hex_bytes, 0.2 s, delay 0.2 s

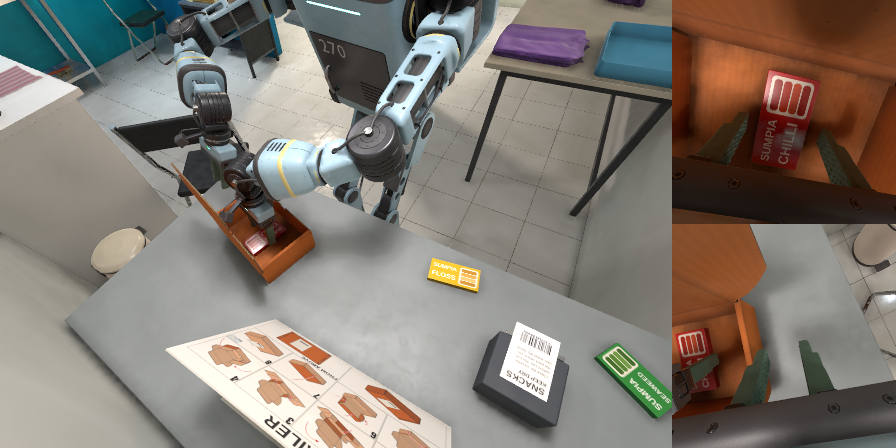R -393 580 610, -26 94 -23, -69 -1 72, 34. L -278 661 482, -9 99 -9, -67 1 74, 78. Base. Camera 700, -9 80 59, 99 11 0

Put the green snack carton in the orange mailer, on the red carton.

800800800800800800B0B7C06CC66F82781879749C800800800
